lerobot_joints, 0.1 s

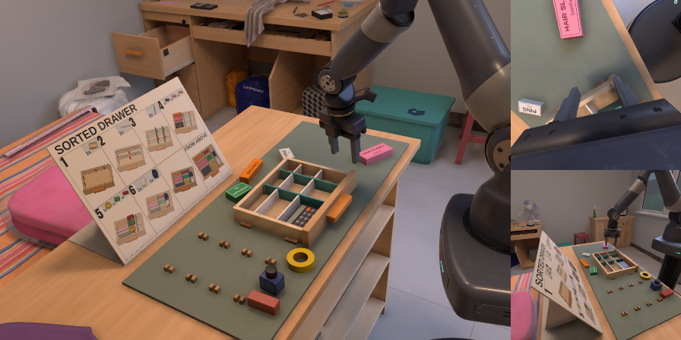R joints 37 46 92 -14 42 97, 395 -296 90, -9 -13 -99, -83 56 0, 58. Torso joints 512. Base. Camera 284 801 741, 26 -81 -53, -96 -26 -7
{"j1.pos": 36.9, "j2.pos": 46.1, "j3.pos": 92.0, "j4.pos": -13.9, "j5.pos": 42.3, "j6.pos": 97.5, "grip.pos": 53, "t1.pos": 512.1, "forward.pos": 0.0, "left.pos": 0.0, "turn_left.pos": 0.0}

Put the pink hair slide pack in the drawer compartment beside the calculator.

{"j1.pos": 46.6, "j2.pos": 48.5, "j3.pos": 86.6, "j4.pos": -5.5, "j5.pos": 44.5, "j6.pos": 87.1, "grip.pos": 53, "t1.pos": 512.1, "forward.pos": -0.2, "left.pos": 0.0, "turn_left.pos": 0.0}
